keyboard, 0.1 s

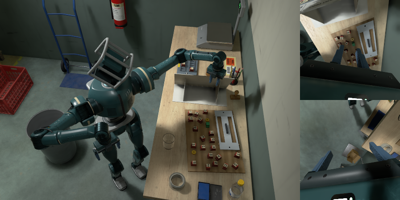R -251 1215 676, 0 100 0, 83 0 56, 110. L 388 1225 1184, 0 100 0, 82 0 -58, 36. Base. Camera 1560, -2 76 65, 100 3 0

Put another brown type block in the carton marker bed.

B 2 -4 -1.0
